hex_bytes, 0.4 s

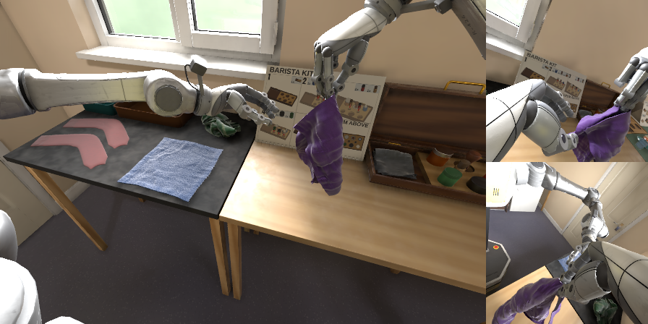R 181 196 439, 0 100 0, -99 0 -13, 0, tips 17 44 135, 26 54 136, 8 51 136, -11 47 60. L 61 263 459, 86 44 -27, -30 0 -95, 30, tips 15 -29 134, 25 -75 136, 7 -74 135, -11 -44 71. Base. Head 17 41. Camera 548, 0 66 75, 100 0 0

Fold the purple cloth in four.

800800800800800800FFF80080080080080080080080080080080080091C7D191681972A7F7B658007F480380080F7F380080F7F7800800800800800800800800
